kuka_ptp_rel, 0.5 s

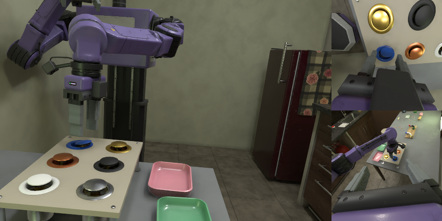R joints 56 8 146 140 -23 146 -23, 401 2 435, 70 52 -50, 60 -80 0, 94. L joints 78 11 108 38 -76 -106 142, 675 152 122, 3 -1 -100, 99 -13 3, 52. Torso joints 778. Camera 1216 423 316, -96 -14 -23, -17 98 8

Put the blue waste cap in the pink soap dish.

L: PTP_REL {A1 -0.98, A2 -1.37, A3 -1.59, A4 -2.94, A5 -0.88, A6 3.52, A7 -2.73}
L: GRIP(48.6)
